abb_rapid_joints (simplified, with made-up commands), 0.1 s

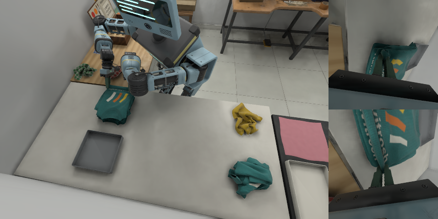R joints 118 63 -95 135 -119 56 -49, 470 -177 888, 47 37 -80, 62 51 59, 7. L joints 129 -13 -102 107 80 -109 68, 369 -49 886, 46 38 -81, 62 52 59, 7. Torso joints 361. Base. Camera 604 643 1741, -31 -42 -86, -77 64 -3
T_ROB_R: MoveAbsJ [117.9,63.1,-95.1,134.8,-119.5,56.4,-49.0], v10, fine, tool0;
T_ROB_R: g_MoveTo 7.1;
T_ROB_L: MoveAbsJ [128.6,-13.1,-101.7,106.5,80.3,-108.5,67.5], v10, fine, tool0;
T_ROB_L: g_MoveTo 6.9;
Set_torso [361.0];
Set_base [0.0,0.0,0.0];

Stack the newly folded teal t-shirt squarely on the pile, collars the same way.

T_ROB_R: MoveAbsJ [118.4,62.7,-95.1,134.3,-118.1,57.2,-49.7], v20, fine, tool0;
T_ROB_R: g_MoveTo 23.9;
T_ROB_L: MoveAbsJ [128.8,-12.6,-101.5,106.7,81.1,-107.3,67.2], v20, fine, tool0;
T_ROB_L: g_MoveTo 24.4;
Set_base [0.0,-0.1,0.0];
